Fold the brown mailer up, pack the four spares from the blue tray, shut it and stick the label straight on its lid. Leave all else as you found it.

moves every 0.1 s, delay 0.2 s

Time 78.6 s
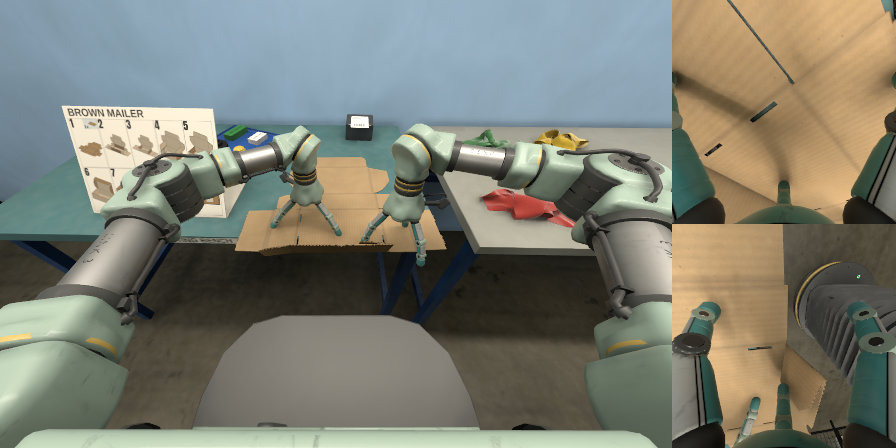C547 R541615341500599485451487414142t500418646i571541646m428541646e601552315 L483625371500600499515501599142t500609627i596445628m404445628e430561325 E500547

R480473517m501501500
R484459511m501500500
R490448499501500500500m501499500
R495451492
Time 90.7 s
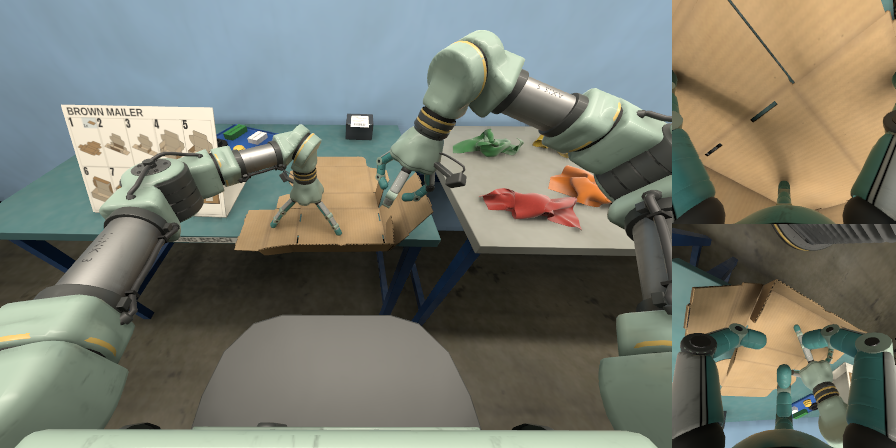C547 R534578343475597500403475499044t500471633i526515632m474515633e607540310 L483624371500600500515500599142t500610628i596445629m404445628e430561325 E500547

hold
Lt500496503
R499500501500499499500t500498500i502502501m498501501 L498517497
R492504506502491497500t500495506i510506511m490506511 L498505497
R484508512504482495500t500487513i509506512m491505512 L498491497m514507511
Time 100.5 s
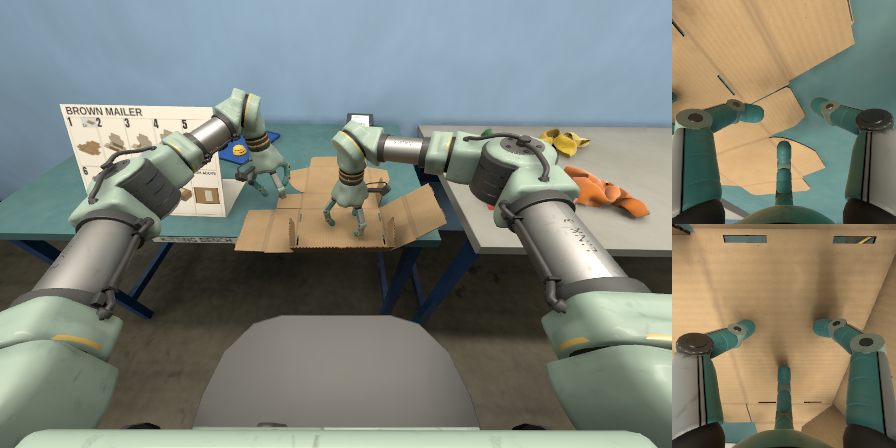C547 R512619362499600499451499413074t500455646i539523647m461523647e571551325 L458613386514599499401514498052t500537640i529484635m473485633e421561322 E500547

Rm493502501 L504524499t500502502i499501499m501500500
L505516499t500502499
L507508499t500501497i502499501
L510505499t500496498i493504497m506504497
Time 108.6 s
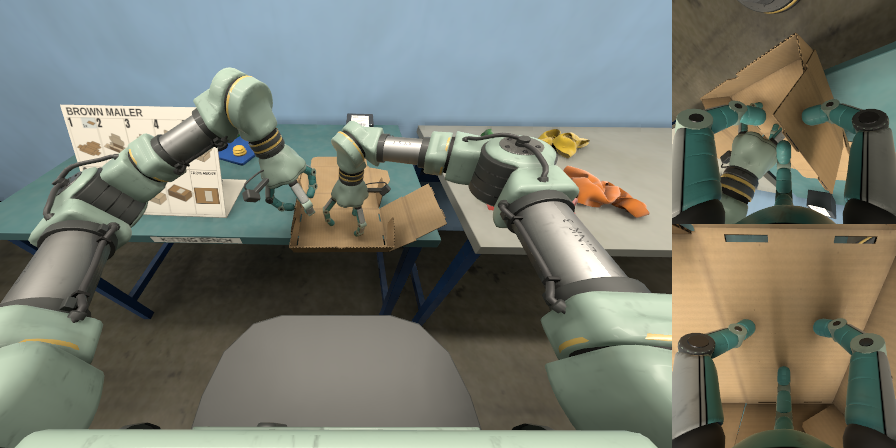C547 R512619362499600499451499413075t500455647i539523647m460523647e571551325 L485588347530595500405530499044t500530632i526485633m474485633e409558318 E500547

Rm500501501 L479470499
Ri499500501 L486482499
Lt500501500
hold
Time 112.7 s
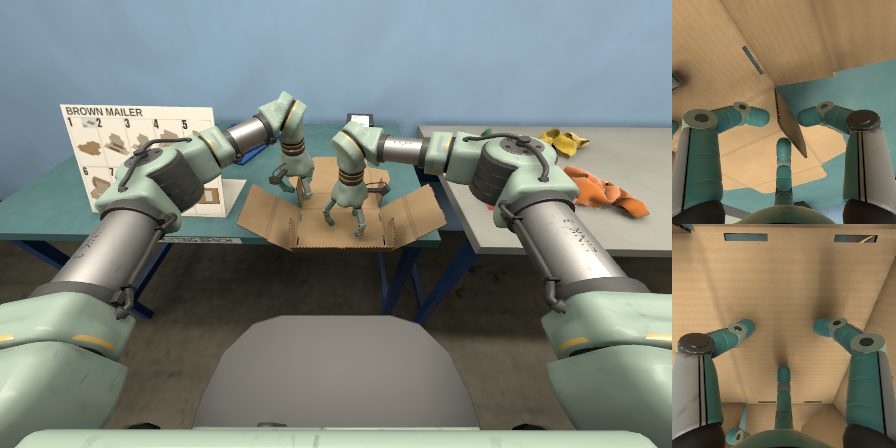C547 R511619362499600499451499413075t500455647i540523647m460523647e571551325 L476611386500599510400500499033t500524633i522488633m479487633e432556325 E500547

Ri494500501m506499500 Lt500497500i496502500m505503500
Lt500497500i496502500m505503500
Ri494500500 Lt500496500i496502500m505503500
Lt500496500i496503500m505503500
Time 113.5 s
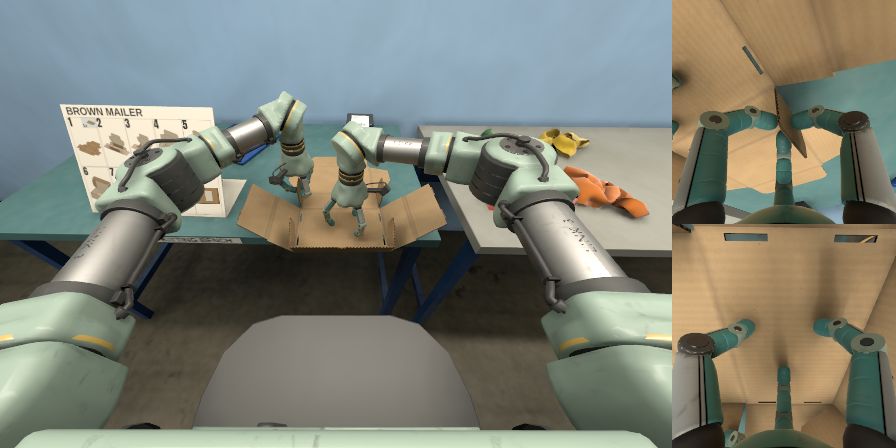C547 R511619362499600500451499413075t500455647i540523646m461523647e571551325 L476611386500599510400500499012t500516633i513493633m490494633e432556325 E500547

Rm506499500 Li495502500m505503500
Lt500501499i495503500m504503499
Lt500501499i495503500
Rt500501499m506499500 Lt500496497i498502497m504503496
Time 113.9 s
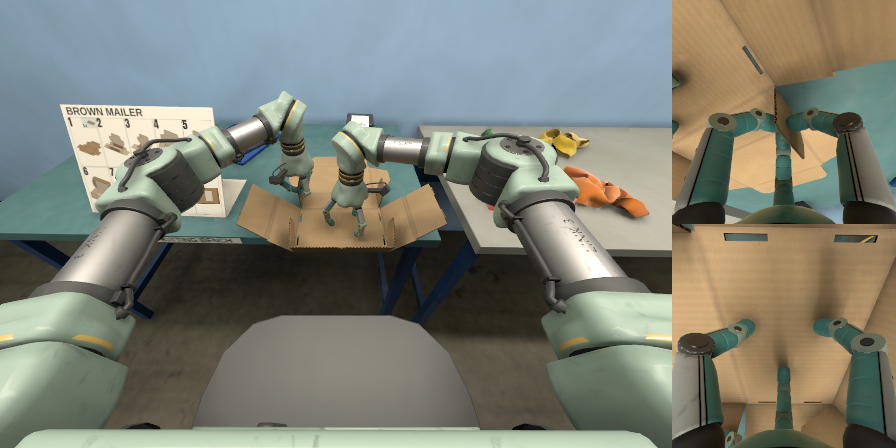C547 R511619362500600500451499413075t500455647i540523646m461523647e571551325 L476611386500599510400500499003t500512634i508495633m494496634e432556325 E500547

Lt500493497i495503495m507504494
Lt500491495i493504492m510506491
Rt500499500
hold
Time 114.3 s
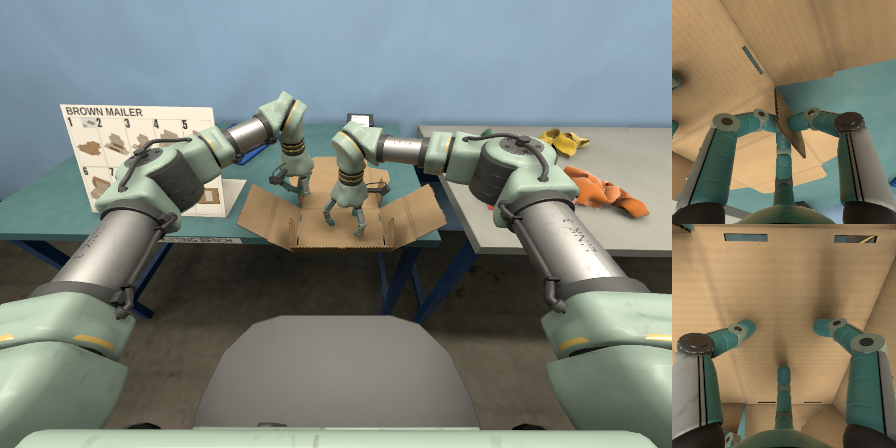C547 R511619362500600499451499413074t500456646i539523647m461523646e571551325 L476611386500599510400500499002t500512633i507496633m495496634e432556325 E500547

Rm506499500 L500498497501500500500
L500497494502500500500
L500496489503500500500
L500496484504500500500e483506496
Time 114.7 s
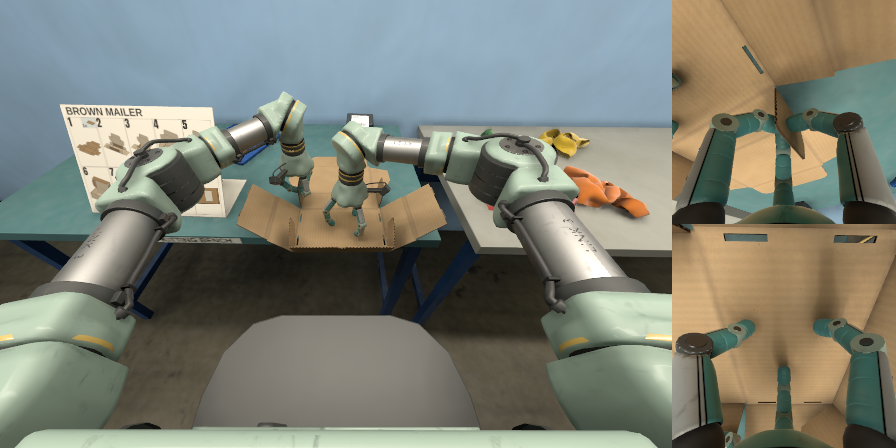C547 R511619362500600499451499413074t500455646i539523647m461523646e571551325 L476611386500599511400500499001t500511633i507496632m495496634e431556324 E500547

Ri493500500 L501496479505500500500e480508495
L501498476506500500500m509506492e478509494
L501500474506500500500e478511493
Rt500500501m504496501 L501503473506500500500
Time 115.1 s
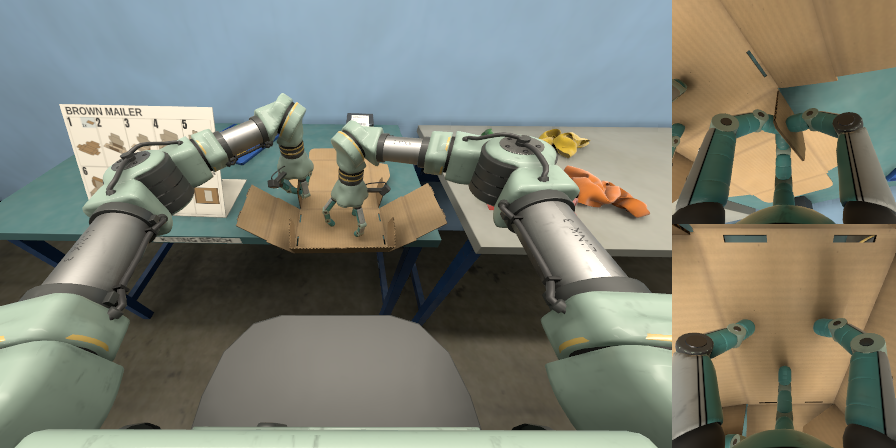C547 R511619361500600499451499413075t500455646i540523647m462525646e571551325 L476609382500599516400500499001t500511633i507496632m495496633e425558323 E500547

L502506473506500500500
Ri492499501 L502511473506500500500i493505494
L502515475506500500500
Ri493498501m501494501 L502518477506500500500
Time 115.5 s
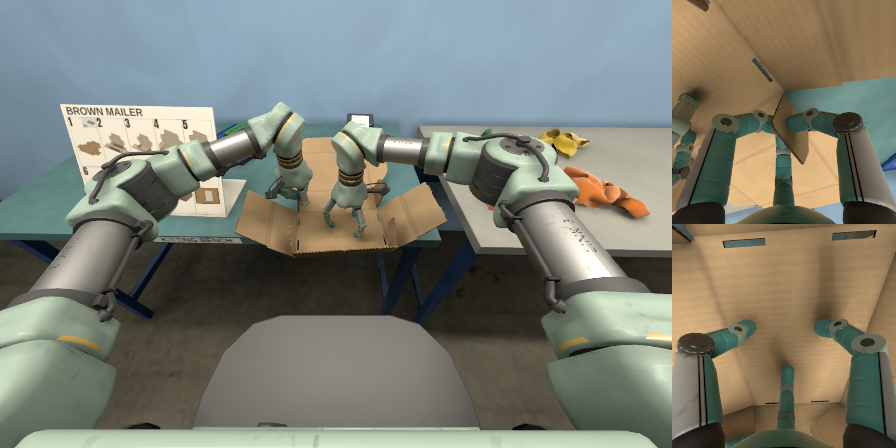C547 R511619361499600499451499413073t500456647i539524646m465526646e571552325 L476610375500597523400500499001t500511633i506495632m495496633e418561321 E500547

Rt500499500 L501520480505500500500e488512494
Rt500499500i493498500m500493500 L501521483505500500500e490509495
Rt500499500 L501522487504500500500e492506496
Ri494498500m499492500 L502523491503500500500e495506497
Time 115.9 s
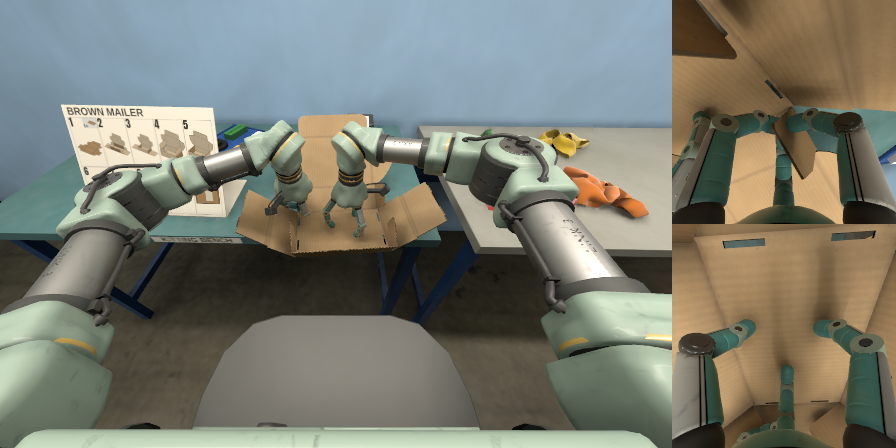C547 R511619362499600499452499413073t500455647i538523647m464526647e571552325 L476613369500595531400500499001t500511632i506495632m495496633e414564319 E500547

Rm498492500 L502520495e498507498
Lt500493497
Rm498494500
Ri495497500m498497500
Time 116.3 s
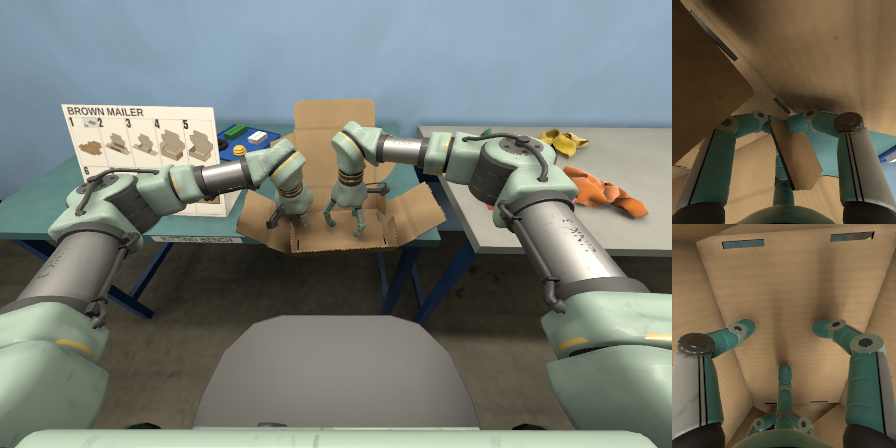C547 R511619362500600499452499413072t500455647i538523647m463521646e570552326 L476618367500594534400500498001t500511632i506495632m495496632e412565319 E500547

Ri496497500 L500506501
Rm498499501
Rm497500501
Lt500491495i491506493m511507492
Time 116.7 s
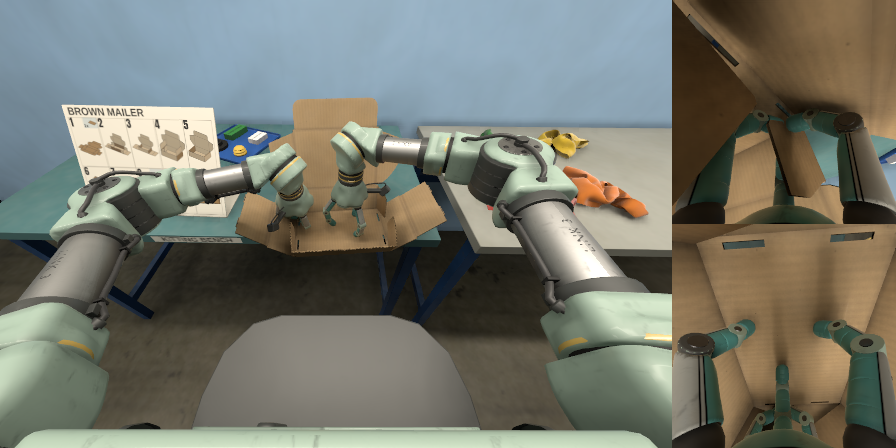C547 R511619362500600499451500413072t500455647i538524646m462519646e570552326 L476619367500594534400500498001t500511632i506496632m495496632e412565319 E500547

Ri496496501m497501502 Lt500485490i484510486m518511484
Rm496502502 Lt500480485i478513477m523514475
Ri497496501 L500507500
Rt500498500m496503501 L501510500
Ri497495500m495504501 L501513500
L501515501
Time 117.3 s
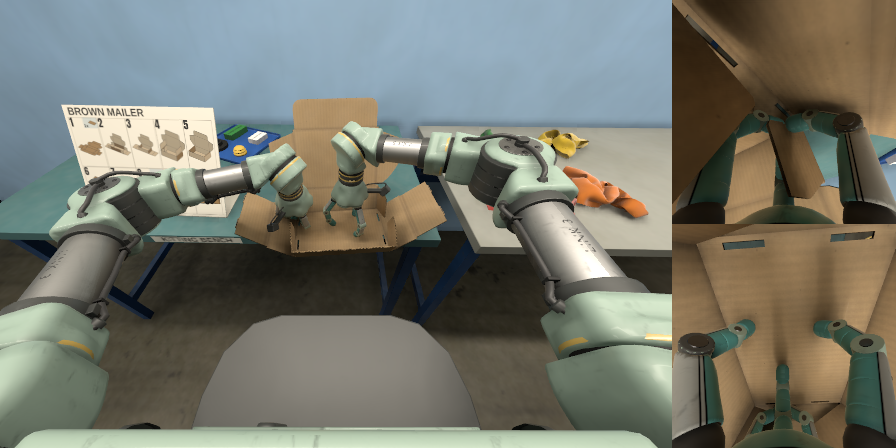C547 R512619362500600499451499413072t500455647i538524646m463519646e571552326 L476619367500594534400500498000t500511632i506496632m495496632e412565319 E500547

Rm495505501
Ri498494501m494505501
Rm494506501
Rt500500501m494507501 L501507502
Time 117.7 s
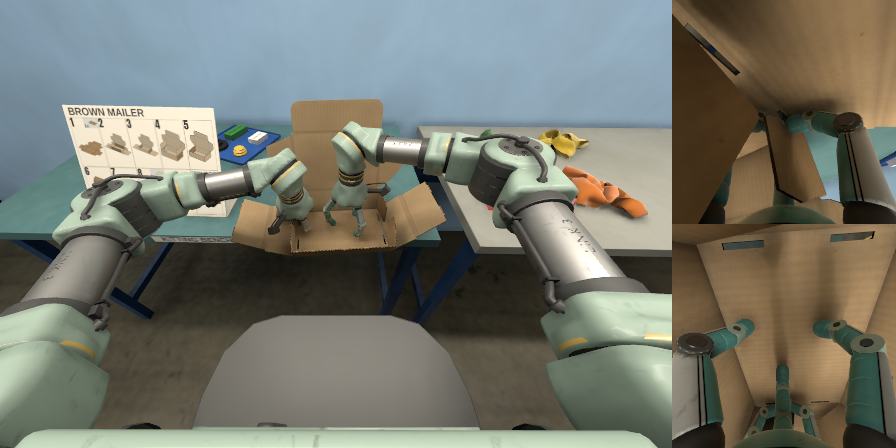C547 R512619362500600499451499413073t500454646i538524646m462520646e571552326 L476622367500594534400500498000t500511632i506495632m496496632e412567319 E500547

hold
Ri499494501
Rt500501500m495506501
L501509501
Ri500494501m496505502 L501511501
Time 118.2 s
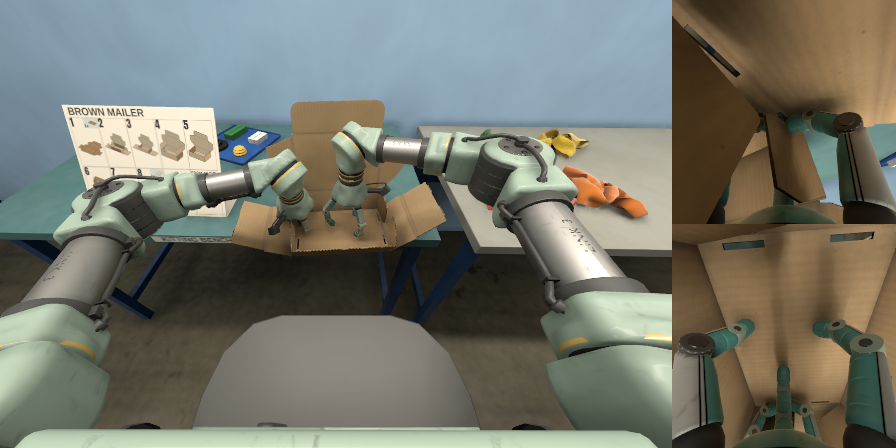C547 R512619362500600500450500413075t500454647i538523647m460522646e570552326 L476622367500594534400500498000t500511632i506495632m496496632e412567319 E500547

hold
hold
hold
R501488500i500494501m496506501
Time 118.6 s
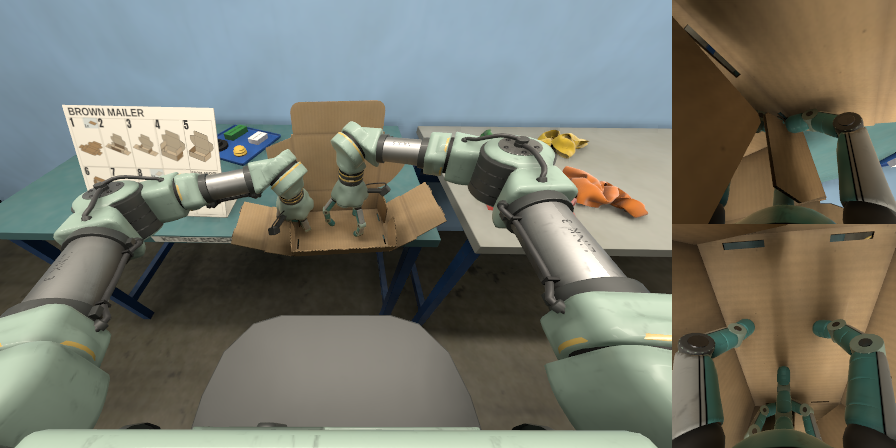C547 R512619363499600500450499413074t500455647i538523647m461522647e571552326 L476622367500594534400501498000t500511632i506496632m496496632e412567319 E500547

R502466498
R502447491501502499500i501496500 L500511501500501501500
R503437480501505500500i501503499m502498499
R506449462500510500500i501505499m503496499 Lt500481485m523515475
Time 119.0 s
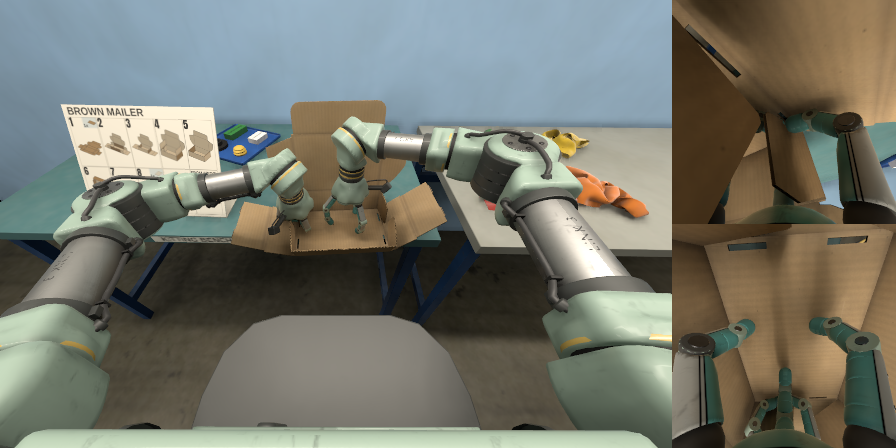C547 R512612361500600500450500413076t500455647i538517648m457527648e571547324 L476622366500594534400501498000t500511632i506496632m495496632e412567318 E500547

R509465446500514500500m503495499
R511479436499517500500i500503500 L500510500
R512487431499519500500
R513494430499520500500
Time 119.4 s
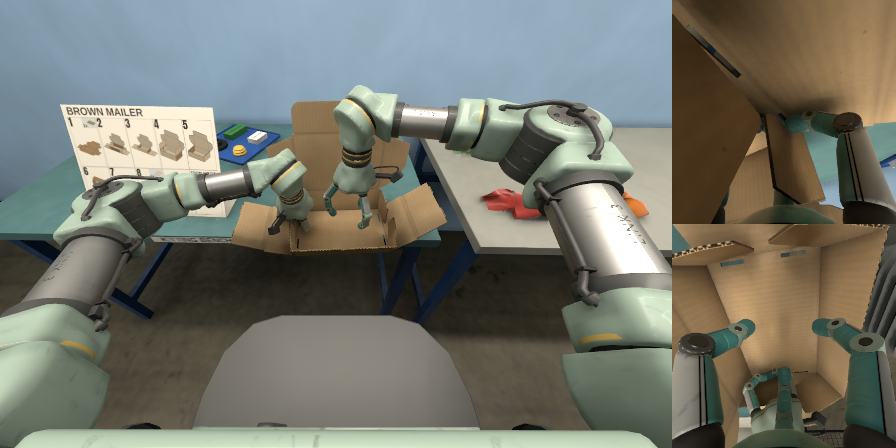C547 R514599348500600501440500420075t500455647i539522647m460523647e579539322 L476622367500594534400501498000t500510632i505496632m495496632e412567318 E500547

R515503431499521500500m501500500
R519520439499521500500
R521534452499521500500
R516531481499515500500
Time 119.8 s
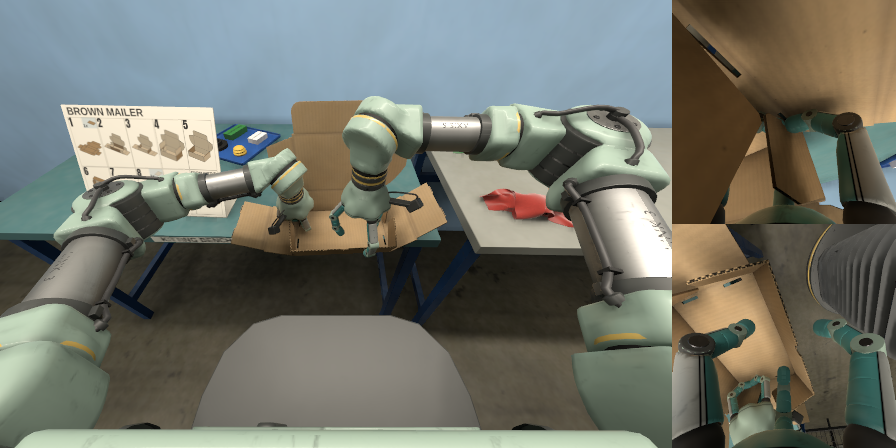C547 R518599327500600501424500435075t500455647i539523647m461523647e588541320 L476622367500594534400501498000t500510632i505496632m496496632e412567318 E500547

R509519508 L500510499501500501500
R503508528 L499510499507499501500
R499501535 L499509499514497501500e497504498
R498498529 L499509499519497502500e495500498
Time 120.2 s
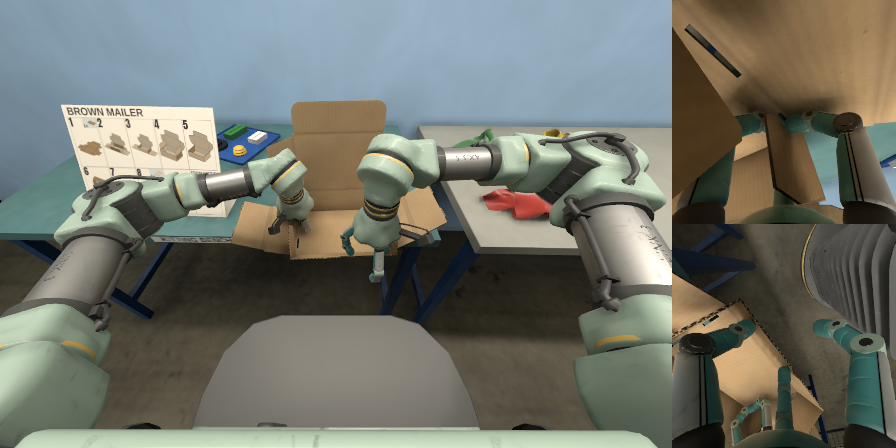C547 R522607324500600500416500446074t500455647i539523647m461523647e592548319 L476622367500594535400501498000t500510632i506496632m496496632e412567318 E500547

R499497520 L500509499522498502500e497491500
L501510499522499502500e503468505
R500499505e500499500 L502511499521500502500e515446510
Re499503501 L500512500516500502500e521445510
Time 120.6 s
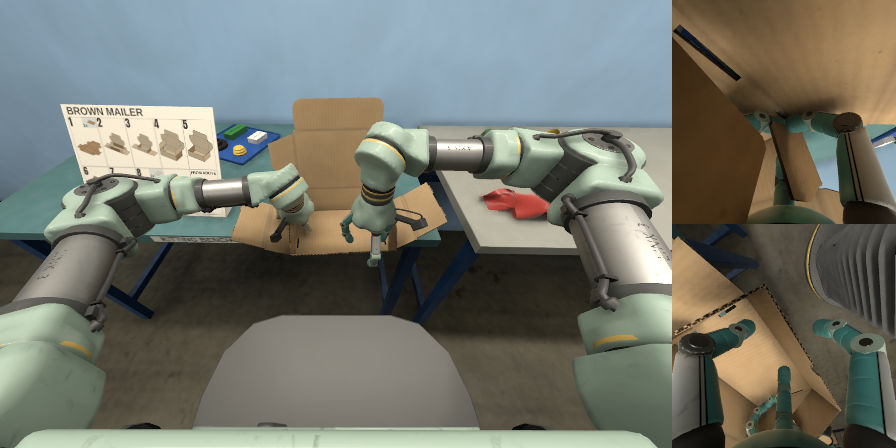C547 R522606332500600500416500446074t500455647i539523647m461523647e591546319 L476621367498585553400501495000t500511632i505496632m495497632e410563318 E500547

L499512500510500502500
R501492496 L497513500
R501482489
R511470488500503500500
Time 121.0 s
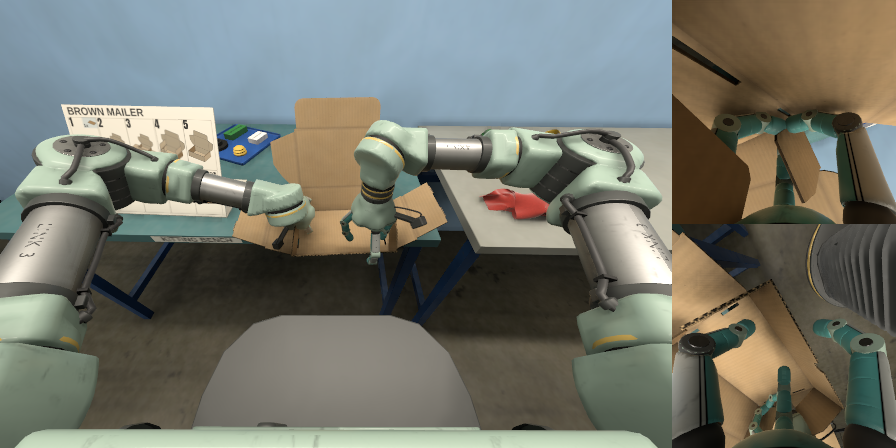C547 R521606332500600500416500446074t500455647i539523647m461523647e590547320 L477620368499578562400502496000t500510632i504498631m495498632e413547320 E500547

R526461491500507500500
R540458499500511500500
R549458506500513500500
R553465515500514500500
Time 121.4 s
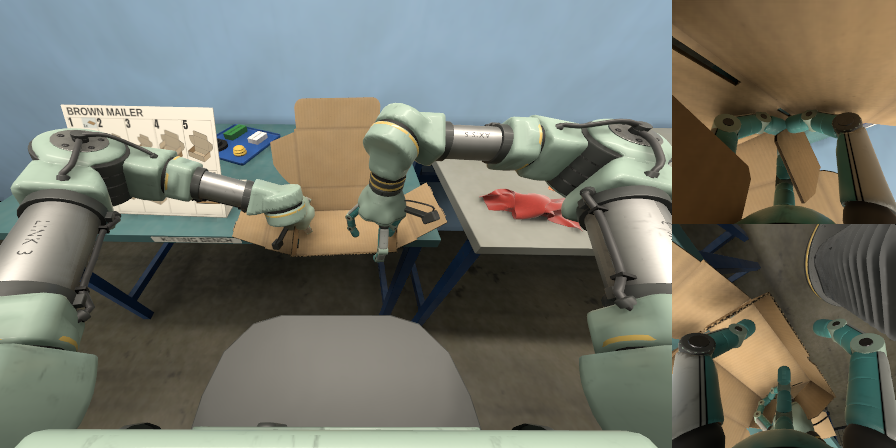C547 R528596330500600500413500451074t500455647i539523647m461523647e596541316 L477620368499578562400502496000t500510632i504497631m495498632e414547320 E500547

R554473523500515500500
R555483531499515499500
R555490537499514499500
R555495540500514499500
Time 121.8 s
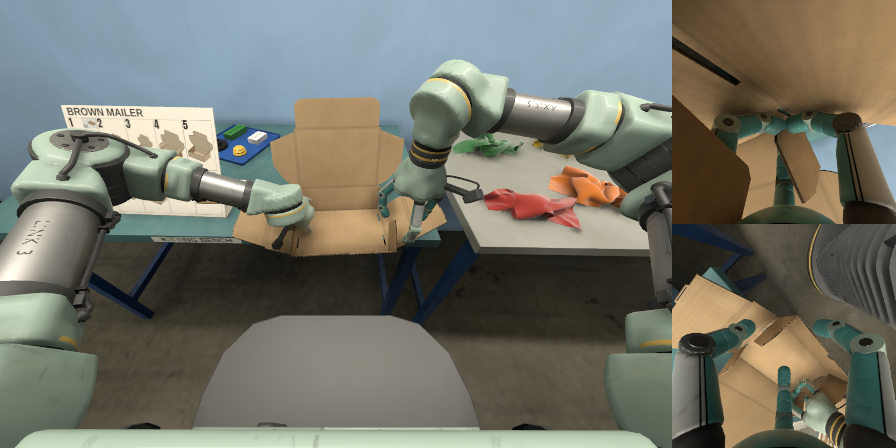C547 R544587336499600500406499465074t500455647i539523647m461523647e608535308 L477620368499578562400502496000t500510632i504497631m495498632e413547320 E500547

R554496541500513500500
R554498541500513500500
R554497542500514499500
R554497542501514499500
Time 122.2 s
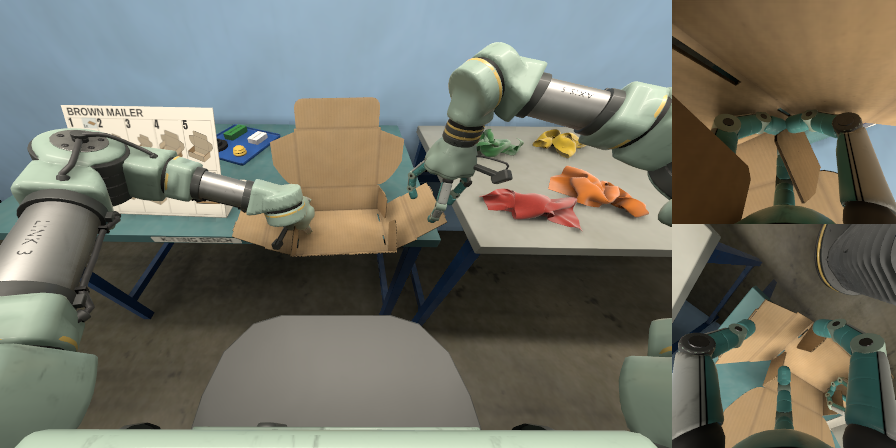C547 R561585348499600499402499479074t500455647i539523647m461523647e614535303 L477620368499578562400502496000t500510632i504497631m495498632e413547320 E500547

R553497541501514499500
R542498532501511499500
R526499520
hold
